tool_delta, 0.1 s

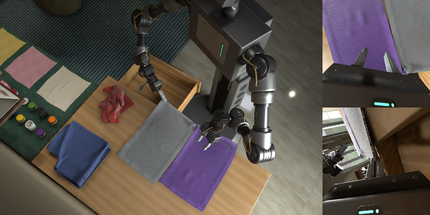R -24 1665 905, 52 47 -72, -28 88 38, 3. L 180 1588 588, -39 87 -32, -47 11 88, 49. Base. Camera 2482, -2 89 46, 100 3 0

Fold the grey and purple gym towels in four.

R505492512500496498497 L500496500501500500500 B500500481
